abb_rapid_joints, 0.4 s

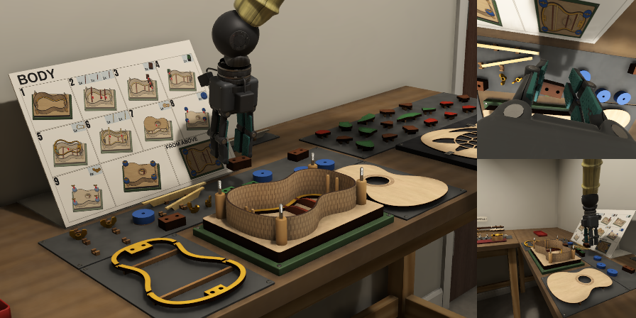R joints 131 15 18 103 -52 -34 67, 774 -193 969, 13 -5 -99, -38 -93 0, 41. Torso joints 711. Base. Camera -67 938 1437, 56 -76 -33, -81 -58 -4
MoveAbsJ [130.9,14.6,18.0,103.4,-52.4,-33.5,67.5], vmax, fine, tool0;
g_MoveTo 41.3;
Set_torso [710.8];
Set_base [0.0,0.0,0.0];

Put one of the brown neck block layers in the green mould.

MoveAbsJ [136.2,22.5,22.0,113.9,-61.1,-34.4,45.3], vmax, fine, tool0;
g_MoveTo 31.6;
